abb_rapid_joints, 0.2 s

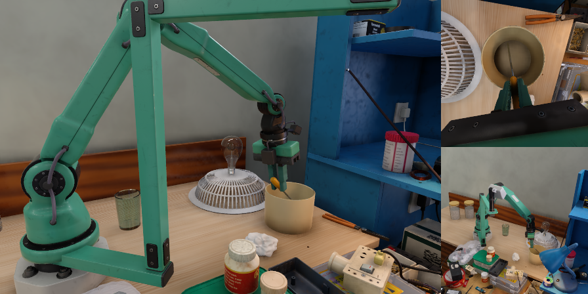R joints 52 27 97 46 152, 313 -407 126, 10 -13 -99, -42 -90 8, 15. Camera -397 -440 396, 94 26 -23, 27 -96 0
MoveAbsJ [52.4,26.9,97.3,46.4,152.1], vmax, fine, tool0;
g_MoveTo 14.6;

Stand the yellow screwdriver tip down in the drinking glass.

MoveAbsJ [52.9,22.7,91.4,59.8,154.2], vmax, fine, tool0;
g_MoveTo 8.8;
